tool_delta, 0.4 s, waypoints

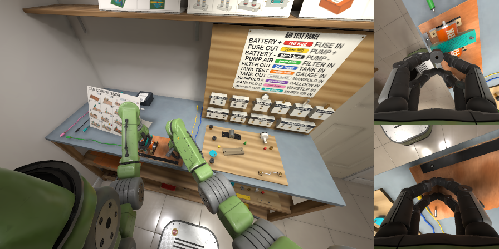R -54 707 392, -1 100 0, -87 -1 50, 0, tips 18 -4 145, 18 5 145, -18 5 145, -18 -4 145. L -239 613 403, 0 100 1, 61 -1 79, 20, tips 19 18 146, 18 -18 146, -18 -3 146, -18 6 145. Base. Camera 740, 0 74 67, 100 0 0

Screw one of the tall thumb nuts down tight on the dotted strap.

R501497512501499500500t500525484i500465475m500467476r500535476 L500500502501499492501t500501500i500499500m500495500r500504500 B500500500
